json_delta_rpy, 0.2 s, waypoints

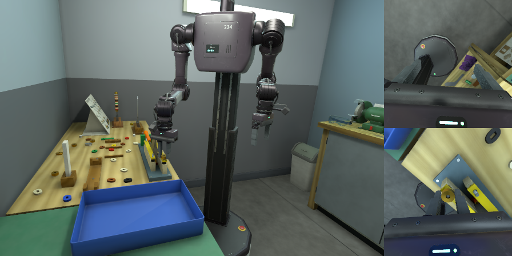R 392 -146 884, 0 0 -100, 3 -100 0, 27. L 221 240 970, 0 0 -100, 93 -36 0, 110. Base. Camera 1185 284 1252, -90 -35 -26, -37 93 5

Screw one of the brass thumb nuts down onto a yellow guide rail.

{"right": {"position": {"x": -0.1, "y": 0.4, "z": -1.5}, "rotation": {"roll": 0.0, "pitch": 0.0, "yaw": -27.1}, "grip": 0.00}, "left": {"position": {"x": 0.4, "y": 0.1, "z": 0.0}}, "base": {"forward": -0.1, "left": -0.2, "turn_left": 0.0}}
